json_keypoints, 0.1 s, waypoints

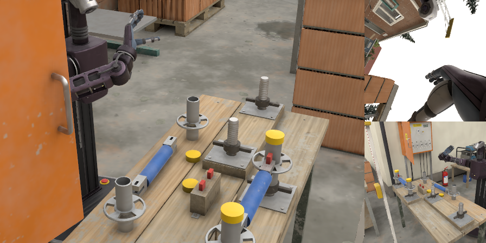R 427 -39 1209, 35 90 27, -80 13 59, 81, tips 13 -10 103, 18 89 104, 3 90 105, -11 90 102, -24 88 86. Base. Camera 1476 -1265 1744, -52 70 -48, 80 60 1
{"arm": {"points": [384.7, -146.0, 1176.4, 466.8, -45.1, 1179.6, 386.7, -32.0, 1239.1], "thumb": [12.5, -10.4, 103.3], "index": [17.7, 89.0, 104.3], "middle": [3.3, 89.6, 105.3], "ring": [-10.5, 89.9, 102.2], "little": [-23.7, 87.9, 85.8]}, "base": [0.0, 0.0, 0.000]}

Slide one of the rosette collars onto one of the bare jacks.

{"arm": {"points": [461.2, -284.8, 1120.3, 540.2, -183.7, 1098.3, 534.6, -208.2, 1195.7]}}
